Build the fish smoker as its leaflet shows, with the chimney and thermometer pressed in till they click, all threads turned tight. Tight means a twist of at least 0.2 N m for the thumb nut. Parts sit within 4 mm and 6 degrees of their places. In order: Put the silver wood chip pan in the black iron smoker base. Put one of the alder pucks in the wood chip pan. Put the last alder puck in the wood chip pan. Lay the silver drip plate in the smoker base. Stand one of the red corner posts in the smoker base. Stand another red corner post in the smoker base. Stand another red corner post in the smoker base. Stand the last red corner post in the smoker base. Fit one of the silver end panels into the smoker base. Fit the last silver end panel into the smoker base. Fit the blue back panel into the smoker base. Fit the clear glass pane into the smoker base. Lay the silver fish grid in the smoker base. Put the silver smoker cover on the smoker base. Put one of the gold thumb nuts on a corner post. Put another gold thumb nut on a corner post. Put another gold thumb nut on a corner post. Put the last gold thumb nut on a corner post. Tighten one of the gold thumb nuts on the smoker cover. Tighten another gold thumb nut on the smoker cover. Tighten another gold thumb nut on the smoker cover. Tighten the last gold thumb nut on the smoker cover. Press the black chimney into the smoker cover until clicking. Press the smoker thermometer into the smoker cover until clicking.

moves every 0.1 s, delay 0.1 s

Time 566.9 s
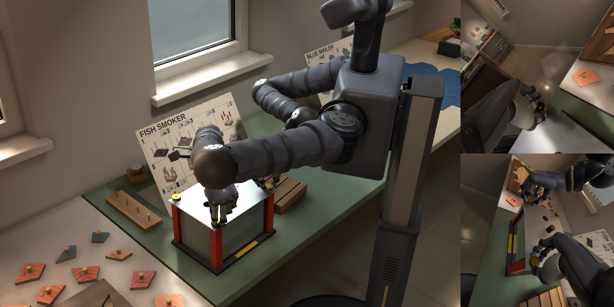C532 R527719559499600500404499470012t511533623i526562625m504558623r490543556l478542551e528684643 L489719520500600500470500595014t519469624i525437626m506442624r490457556l478458551e491646472

Rt517534483i494479491m502490496
hold
hold
R500500499500500500500t516535482i493478490m500490495 L499500499500500500500t497467485i497524490
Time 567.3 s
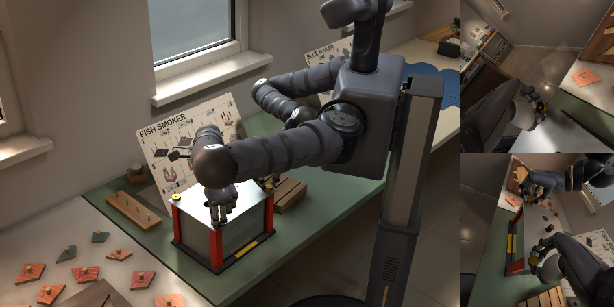C532 R526719560499600500404499471012t513533623i527562625m506558624r490543556l478542551e528684643 L489719520500600500470500595015t518468624i523436626m506442624r490457556l478458551e491646472

hold
hold
hold
R500500500500500500500 L500500499
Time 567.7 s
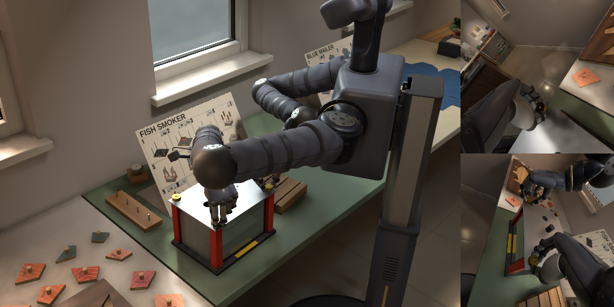C532 R526719560499600500405499470013t513533623i524564626m506558623r490543556l478542551e528684644 L489719520500600499470501595015t518469624i524436626m506442624r490457556l478458551e491646472

Rt517535482 Lt496466484m499511495
R500500499
hold
hold
